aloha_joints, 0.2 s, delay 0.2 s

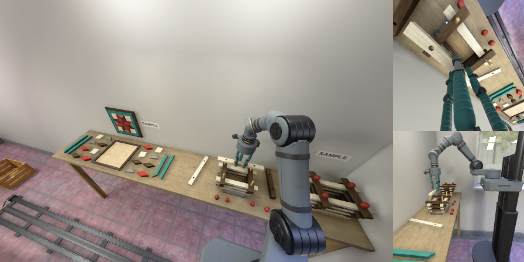R joints 20 -38 34 98 -15 56 93, 574 68 196, 0 0 -100, -100 0 0, 40. Torso joints 874. Base. Camera 22 192 868, 74 21 -64, 27 -96 0
[0.342, -0.657, 0.587, 1.711, -0.259, 0.986, 1.619, 0.32, 0.874, 0.000, 0.000, 0.000]

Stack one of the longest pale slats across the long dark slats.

[0.323, -0.619, 0.638, 1.633, -0.268, 1.017, 1.599, 0.24, 0.874, 0.000, 0.000, 0.000]
